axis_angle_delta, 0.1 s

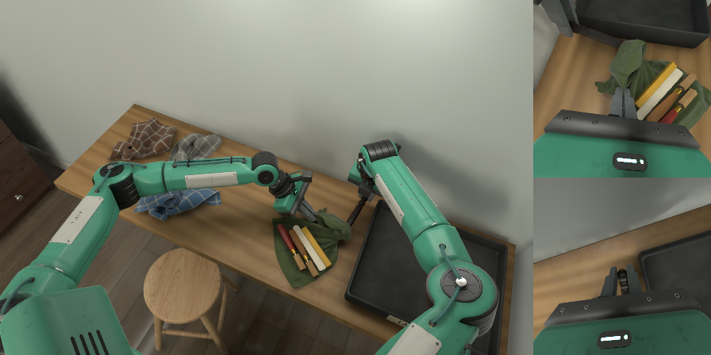R 782 -189 58, 16 -3 -99, -12 -99 1, 18. L 661 -74 38, 8 -67 -74, -100 -2 -8, 2. Base. Camera 133 -191 927, 53 26 -80, 44 -90 0

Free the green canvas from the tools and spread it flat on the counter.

right position: 0.2 0.6 -0.6; rotation: 0.02 0.24 0.97 4.1; gripper: 0.8
left position: 0.0 0.0 0.0; gripper: 0.0
base: 0.0 0.0 0.0
